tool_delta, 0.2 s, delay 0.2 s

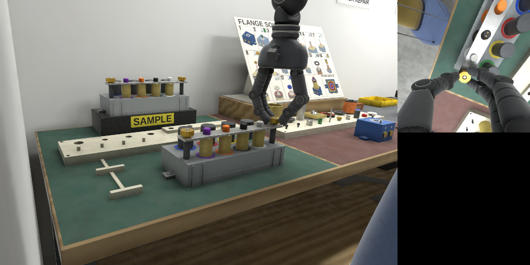R 193 148 673, 1 100 0, -80 0 59, 15, tips 0 -20 176, 15 16 177, -15 18 178. Base. Camera 268, 1 28 96, 100 -4 0

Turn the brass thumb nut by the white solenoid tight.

R499501496500500484505t500497500i500503500m500503500 B500500500
